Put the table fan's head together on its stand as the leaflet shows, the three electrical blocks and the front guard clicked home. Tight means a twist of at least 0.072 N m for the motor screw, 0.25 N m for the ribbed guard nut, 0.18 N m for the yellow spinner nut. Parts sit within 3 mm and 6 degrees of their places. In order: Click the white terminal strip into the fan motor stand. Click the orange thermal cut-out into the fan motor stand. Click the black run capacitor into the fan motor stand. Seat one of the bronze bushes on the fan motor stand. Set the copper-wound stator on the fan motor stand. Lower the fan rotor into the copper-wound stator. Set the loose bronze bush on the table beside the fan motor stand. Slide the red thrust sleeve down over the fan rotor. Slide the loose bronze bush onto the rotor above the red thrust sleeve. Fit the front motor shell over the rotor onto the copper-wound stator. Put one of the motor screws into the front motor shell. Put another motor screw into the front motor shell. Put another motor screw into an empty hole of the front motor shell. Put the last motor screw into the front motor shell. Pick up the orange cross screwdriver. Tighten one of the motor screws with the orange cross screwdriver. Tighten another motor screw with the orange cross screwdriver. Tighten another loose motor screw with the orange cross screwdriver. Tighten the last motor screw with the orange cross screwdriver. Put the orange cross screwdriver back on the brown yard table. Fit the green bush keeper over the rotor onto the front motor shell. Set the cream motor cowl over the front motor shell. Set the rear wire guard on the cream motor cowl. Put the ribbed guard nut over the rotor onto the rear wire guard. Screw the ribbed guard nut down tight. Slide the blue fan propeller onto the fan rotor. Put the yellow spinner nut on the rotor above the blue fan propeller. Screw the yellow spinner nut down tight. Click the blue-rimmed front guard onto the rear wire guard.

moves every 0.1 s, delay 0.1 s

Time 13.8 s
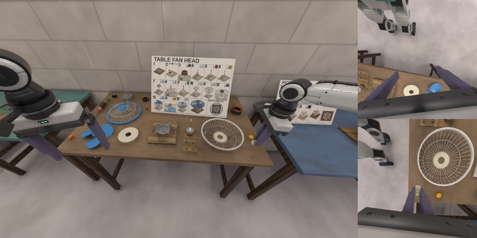C543 R589614335500600500516500599015e626530272 L422590304500600500405500470128e371521250

hold
hold
B500500504
B500500514
B500500523
B500500520
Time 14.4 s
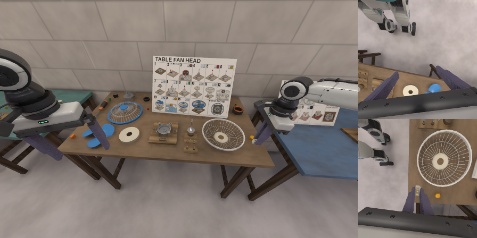C543 R589614335500600500516500599015e626530272 L422590304500600500405500470128e371521250

B502500510
B510500505
B523500508
B536500514
B547501519
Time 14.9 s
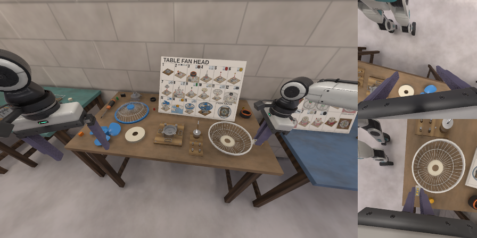C543 R589614335500600500516500599015e626530272 L422589305500600501405500470128e371521251

B555501523
R499500501 L499500501499499500500 B560502525
B562502525
B561501525
L500500499 B556501523
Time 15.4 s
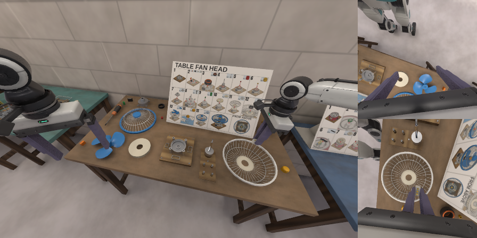C543 R589614335500600500516500599015e626530272 L422590305500600500405500469128e371521250

B548501520
B538501516
R501499498 L501500499 B526500511
L501499499 B513500506
B503500496
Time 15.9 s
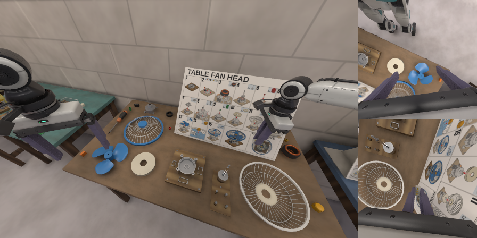C543 R589614335500600499516501599015e626530271 L423590304500600499405500469128e371521249

B499500482
B499500472
L501500501500501500500 B500500475
B501500488
hold
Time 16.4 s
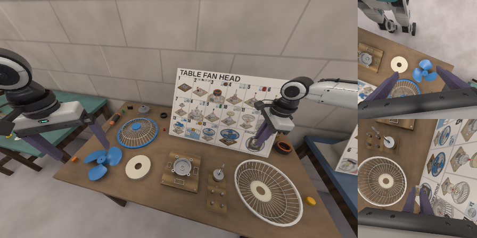C543 R589614335500600500516500599015e626530271 L422589305500600500405500470128e371521250

hold
hold
hold
hold
hold
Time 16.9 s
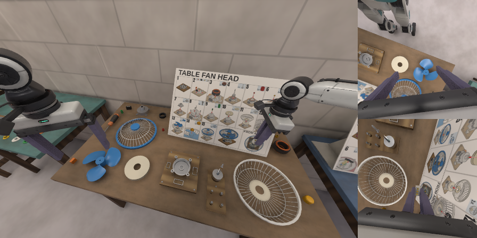C543 R589614335500600500516500599015e626530272 L423589305500600500405500470128e371521250

R494490498500495500500
R487482496500488500500
R472487491500481500500
R458498487499476500500
R451506485500472500500e487496517
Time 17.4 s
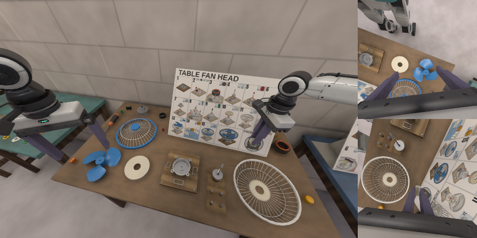C543 R581609332500600500494500600015e625529272 L423589305500600500405500470128e371521250

R448511484500470500500e484496520
R448512483500470501500e482499522
R448513483499470501500e478502525
R448513484499470501500e474500526
R448512484500470500500
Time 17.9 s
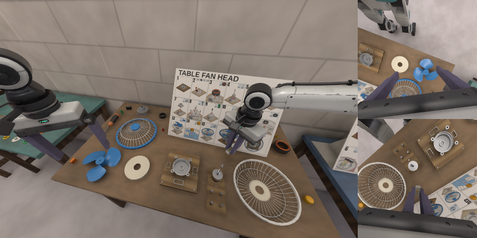C543 R553615323501600500442501581015e616528284 L423589305500600500405500470128e371521250

R448512484500471501500
R448513483500471501500
R451516485500471501500
R456519487500473501500e464509520
R470521491500479501500e471510514
